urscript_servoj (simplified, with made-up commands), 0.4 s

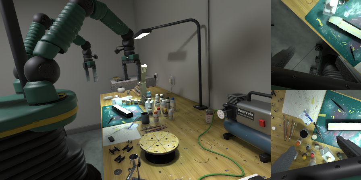R joints -1 32 13 83 -8 65 15, 546 -116 1037, 0 0 -100, 0 100 0, 110. L joints 13 21 0 101 0 58 -12, 480 289 1031, 0 0 -100, 0 -100 0, 110. Torso joints 654. Base. Camera -64 -811 1162, 65 73 -21, 72 -68 -11
right: servoj([-0.0107, 0.5660, 0.2251, 1.4480, -0.1333, 1.1431, 0.2574])
right: rq_move(0)
left: servoj([0.2226, 0.3750, 0.0086, 1.7599, -0.0031, 1.0061, -0.2129])
left: rq_move(0)
set_torso([0.654])
set_base([0.000, 0.000, 0.0000])

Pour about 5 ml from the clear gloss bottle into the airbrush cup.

right: servoj([-0.0123, 0.5616, 0.2224, 1.4365, -0.1300, 1.1574, 0.2536])
left: servoj([0.2251, 0.3661, 0.0126, 1.7536, -0.0046, 1.0213, -0.2109])
set_torso([0.611])
